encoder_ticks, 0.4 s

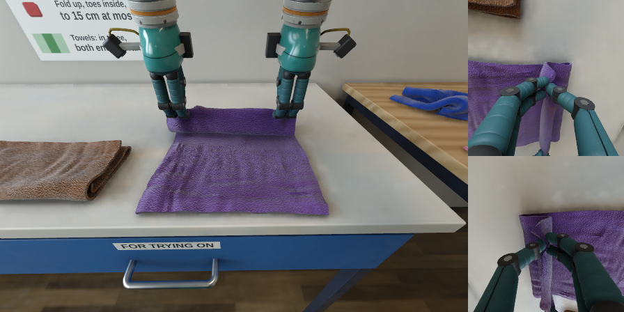R joints 89 41 -85 84 81 -72 -116, 542 -95 892, 19 -1 -98, -98 -1 -19, 0, tips 0 -7 146, 12 7 147, -12 7 146. L joints 95 43 -93 87 -95 66 66, 538 106 893, 20 1 -98, 98 0 20, 0, tips 0 7 146, 12 -3 146, -12 -5 147. Torso joints 487. Base. Head 0 39. Camera 194 0 1055, 78 0 -63, 0 -100 0
3066,2512,1083,3007,2970,1231,725,0,0,-7,146,12,7,147,-12,7,146,3126,2537,985,3035,972,2796,2796,0,0,7,146,12,-3,146,-12,-5,147,487,0,0,2048,2049,2491

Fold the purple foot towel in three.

3043,2548,1040,3155,2755,1290,910,0,0,19,131,12,-13,137,-12,-12,138,3114,2562,938,3176,736,2739,3010,0,0,-18,131,12,14,137,-12,14,137,487,0,0,2048,2047,2491
